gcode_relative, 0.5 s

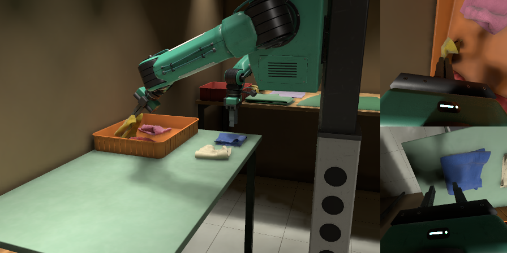R 321 -348 73, 0 0 -100, 0 100 0, 46. L 721 -158 121, 67 0 -74, -74 0 -67, 3. Base. Camera -103 1239 489, 36 -90 -26, -93 -37 -1

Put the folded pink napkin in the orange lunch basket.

T2 G91 G1 X-41.8 Y-0.8 Z-36.9 A0.0 B0.0 C0.0 S3.7
